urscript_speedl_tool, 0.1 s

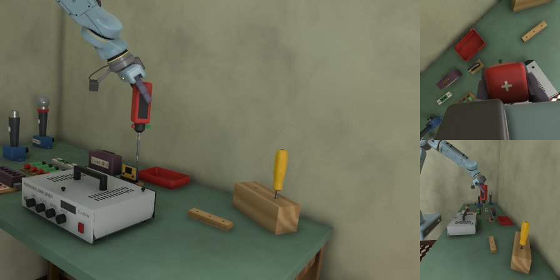R -177 64 923, 51 82 27, 47 0 -88, 41. Base. Camera 352, 2 18 98, 100 -10 0

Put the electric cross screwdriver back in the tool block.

speedl(in_tool([0.167, 0.109, 0.123, 0.00, 0.00, 0.00]), a=5)
rq_move(142)
set_base([0.000, 0.000, 0.00])
